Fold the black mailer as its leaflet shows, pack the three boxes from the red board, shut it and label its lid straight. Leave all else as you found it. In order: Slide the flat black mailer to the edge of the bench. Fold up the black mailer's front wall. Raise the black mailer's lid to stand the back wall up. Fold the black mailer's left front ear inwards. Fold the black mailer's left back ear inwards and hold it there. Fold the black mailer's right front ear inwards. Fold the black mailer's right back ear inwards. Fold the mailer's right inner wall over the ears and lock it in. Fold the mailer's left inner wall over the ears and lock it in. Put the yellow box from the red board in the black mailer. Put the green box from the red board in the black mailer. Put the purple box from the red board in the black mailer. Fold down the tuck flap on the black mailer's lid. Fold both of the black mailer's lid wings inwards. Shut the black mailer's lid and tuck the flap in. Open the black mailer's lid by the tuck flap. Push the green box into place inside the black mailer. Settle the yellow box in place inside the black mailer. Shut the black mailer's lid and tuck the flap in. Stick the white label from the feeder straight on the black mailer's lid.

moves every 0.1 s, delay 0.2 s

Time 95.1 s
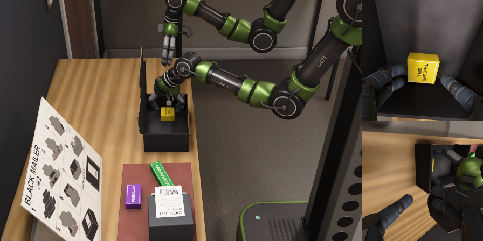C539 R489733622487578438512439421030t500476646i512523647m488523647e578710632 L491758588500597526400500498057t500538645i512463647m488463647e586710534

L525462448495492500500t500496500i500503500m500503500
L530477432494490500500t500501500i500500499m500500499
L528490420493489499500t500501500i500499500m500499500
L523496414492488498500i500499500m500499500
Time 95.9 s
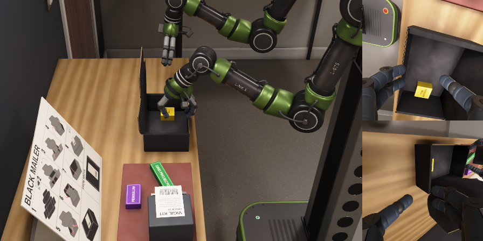C539 R489733621487578438512439421030t500476646i512523647m488523647e578710632 L500744553497599516402500481054t500536645i512465646m488465647e598715524

L493505410492488497500
L487510412492488497500
L480517417493488497500
L477523426493489497500
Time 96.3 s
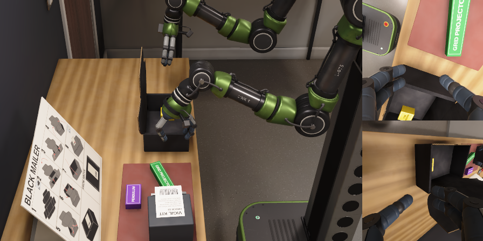C539 R489733622487578438512439421030t500476646i512523647m488523647e578710632 L498745523498600507406500467054t500536645i512465646m488465647e598715519

L482521447495492497500
L489513469
L496505487498498500500
hold
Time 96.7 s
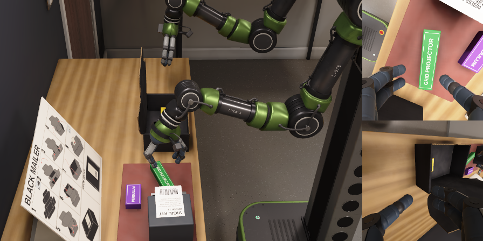C539 R489733621487578438512439421030t500476646i512523647m488523647e578710632 L492751505501600501409501458054t500536645i512465646m488465647e593714517

L501500499
hold
L500502500
L499510501500501500500
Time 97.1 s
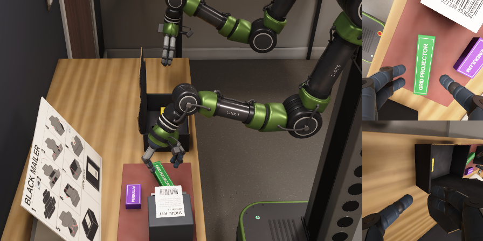C539 R489733622487578438512439421030t500476646i512523647m488523647e578711632 L491752503500600500410500457054t500536645i512465646m488465647e591714516

L497520502
L498528502
L499531501500501500500t500497500i500503500m500503500
L500528500
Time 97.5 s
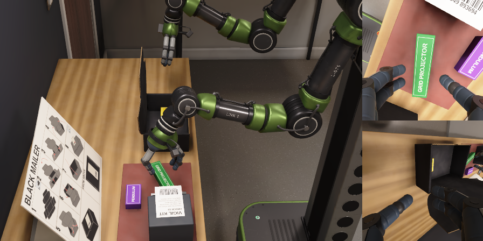C539 R489733621487578438512439421030t500476646i512523647m488523647e578710632 L490755503500600500409500458054t500536645i512465646m488465647e591714516

L501522500i500503500m500503500
L501514500t500490500i500510500m500510500
Lt500488500i500512500m500512500
Lt500488500i500512500m500512500
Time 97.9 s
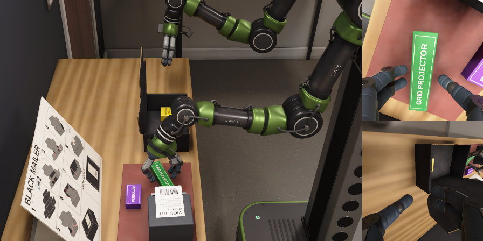C539 R489733621487578438512439421030t500476646i512523647m488523647e578710632 L490763503501600500409501458048t500533645i512468647m488468647e592714516

Lt500499500i500501500m500501500
Lt500497498i500502498m500502498
Lt500493497i500505498m500505498
Lm500505498
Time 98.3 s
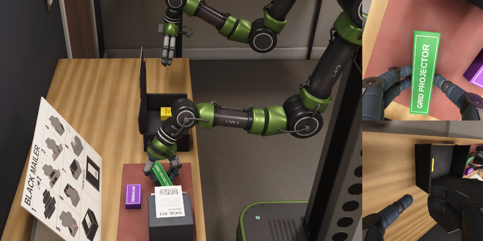C539 R489733621487578438512439421030t500476646i512523647m488523647e578710632 L490765503500600500409500458032t500525646i512476647m488476647e592714516

L501498500t500492498i500507499m500507499
L501492500
L502483501t500492498
L504465505500502500500i500507498m500507498
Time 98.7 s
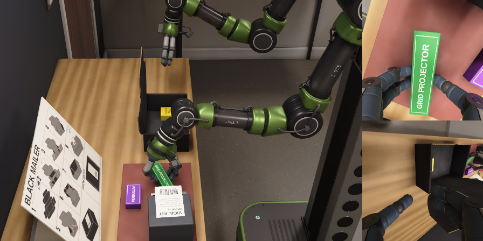C539 R489733621487578438512439421030t500476646i512523647m488523647e578710632 L490765503500600500409501458030t500523645i512477646m488477646e592714516

L509449512501504499500
L518446527502507497500
L527452543502510495500
L529466559502512493500
